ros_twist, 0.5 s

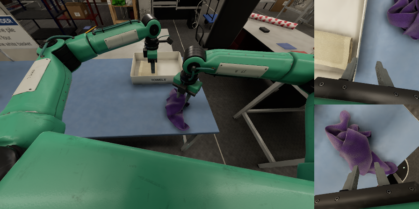R 472 -56 131, 3 -2 -100, -48 -88 0, 36. L 641 129 159, 0 -1 -100, -98 -22 0, 44. Base. Head 10 55. Camera 127 13 542, 56 10 -82, 17 -98 0

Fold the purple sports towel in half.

right_twist: {linear: {x: -0.061, y: -0.041, z: -0.017}, angular: {x: 0.01, y: 0.02, z: -0.31}}
right_gripper: {position: 0.030}
left_twist: {linear: {x: -0.063, y: -0.035, z: -0.010}, angular: {x: 0.00, y: 0.00, z: -0.72}}
left_gripper: {position: 0.044}
cmd_vel: {linear: {x: 0.000, y: 0.000}, angular: {z: 0.000}}
head: {pan: 0.00, tilt: 0.00}
